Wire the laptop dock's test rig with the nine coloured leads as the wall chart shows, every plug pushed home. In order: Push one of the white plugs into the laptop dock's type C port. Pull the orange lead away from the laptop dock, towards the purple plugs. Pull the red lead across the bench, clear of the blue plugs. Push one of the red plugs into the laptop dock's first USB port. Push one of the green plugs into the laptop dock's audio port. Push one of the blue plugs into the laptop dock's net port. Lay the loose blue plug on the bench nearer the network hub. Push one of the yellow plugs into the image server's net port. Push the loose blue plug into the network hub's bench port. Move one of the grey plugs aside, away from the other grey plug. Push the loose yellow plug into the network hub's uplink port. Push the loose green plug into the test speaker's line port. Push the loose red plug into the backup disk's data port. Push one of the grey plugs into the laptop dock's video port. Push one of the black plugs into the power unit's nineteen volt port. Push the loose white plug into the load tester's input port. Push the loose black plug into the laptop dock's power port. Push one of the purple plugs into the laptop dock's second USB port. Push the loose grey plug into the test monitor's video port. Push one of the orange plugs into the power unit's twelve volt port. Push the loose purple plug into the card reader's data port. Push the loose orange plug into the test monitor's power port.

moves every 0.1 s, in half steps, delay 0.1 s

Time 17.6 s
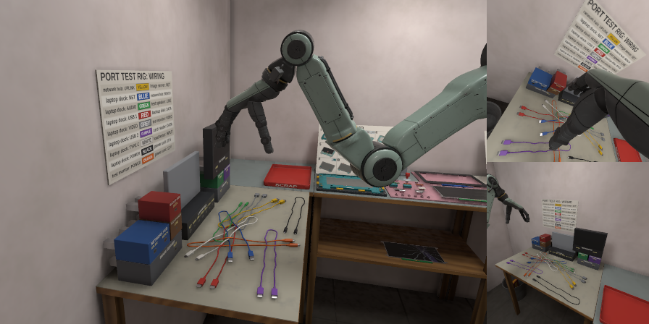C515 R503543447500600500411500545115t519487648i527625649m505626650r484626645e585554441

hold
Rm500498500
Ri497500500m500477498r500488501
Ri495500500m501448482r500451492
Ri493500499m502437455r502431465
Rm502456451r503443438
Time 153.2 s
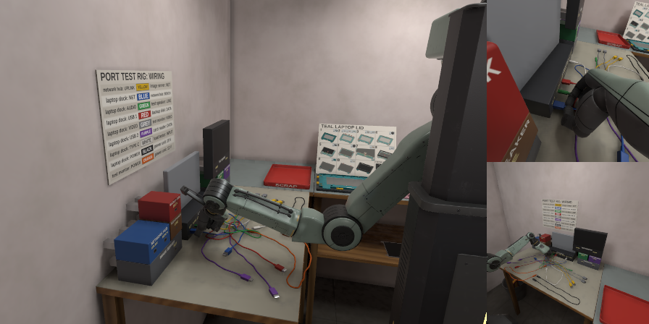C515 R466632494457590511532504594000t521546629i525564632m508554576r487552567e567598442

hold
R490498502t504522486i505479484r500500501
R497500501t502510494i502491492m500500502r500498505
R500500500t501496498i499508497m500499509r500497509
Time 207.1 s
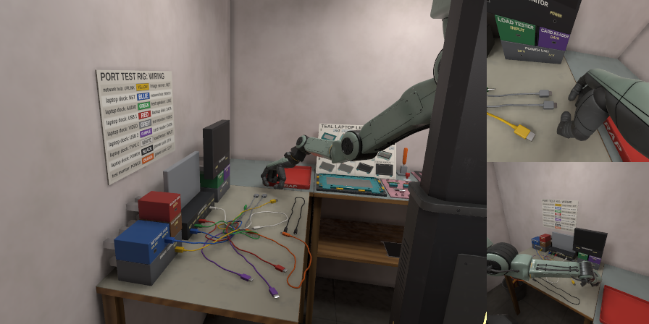C515 R535629597481597483433500575017t522531629i523582630m508552590r487548580e599557508

R483506484
R475512478
R472518475
R475524478
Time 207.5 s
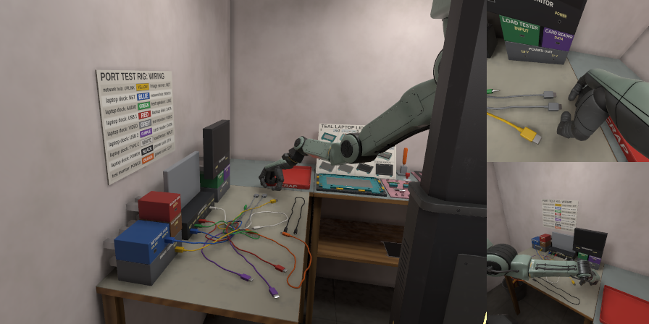C515 R531630594481597483433500575017t522531629i523582630m508552590r487548580e597560505

R479526482
R488522488
R494518493
R498512499
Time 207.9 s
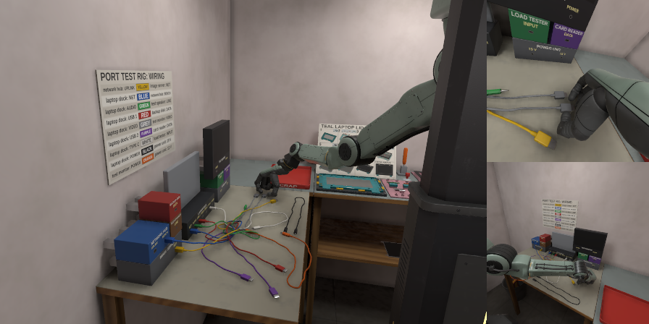C515 R527636590481597483433500575017t522531629i523582630m508552590r487548580e595560504

R500506500
R500502500
hold
hold
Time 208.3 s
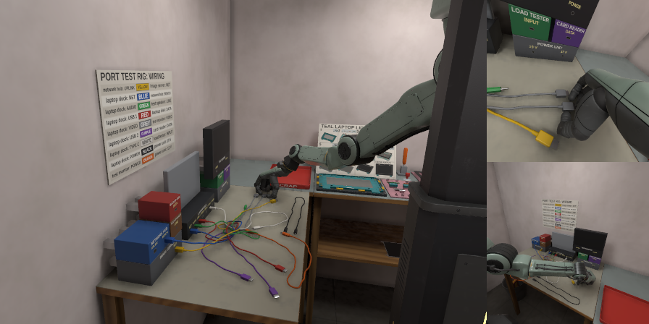C515 R527637590481597483433500575017t522531629i523582630m508552590r487548580e595560505

hold
Rt500503500i500497500
Rt500504500i500495500
Rt500504500
Rt500503500i501495500
Ri501495500
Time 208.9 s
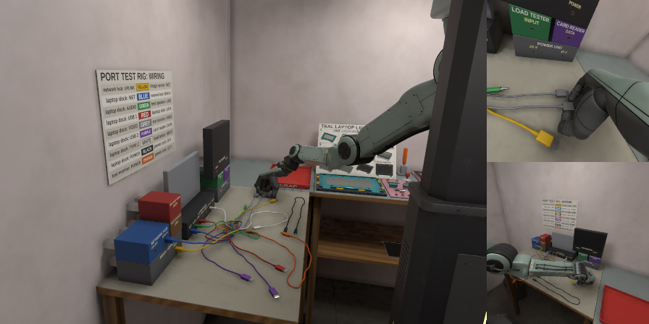C515 R527637590481597483433500575011t522534629i523577630m508552590r487548580e595560505

Rt500502500
Rt500499500i500499500
Rt500503498i500497498m500500497r500500498
Rt501507497i501493497m500499496r500500496
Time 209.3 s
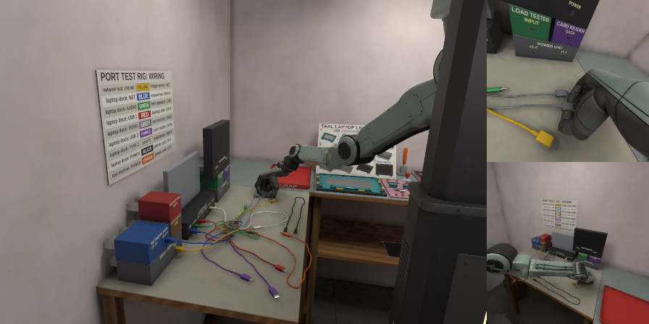C515 R527637590481597483433500575009t522535629i524574631m508552590r487548580e595560505

Rt501508496i501493496m500500496
Rt500505498i501494498m500500496r500500496
Rt500503500i501497499m500500496r500500497
Rm500500496r500500497
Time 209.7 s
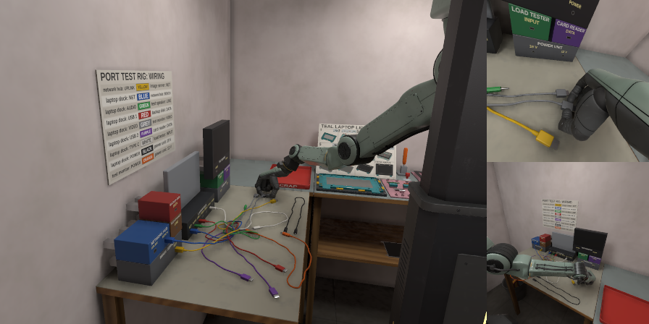C515 R527637590481597483433500575006t523537628i524572630m508552584r487548575e595560505

R500498500m500500496r500501497
R500494500m500500496r500501497
R500488500
R500488500m500501497r500501497
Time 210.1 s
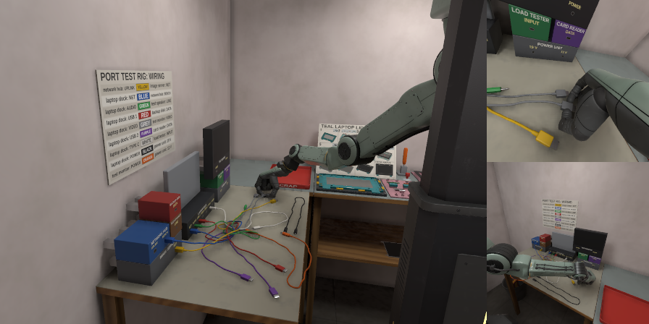C515 R527636590481597483433500575006t523537628i525572630m508552578r487549571e595560504

hold
hold
Rt500504499i500496499m500501499r500501499
hold
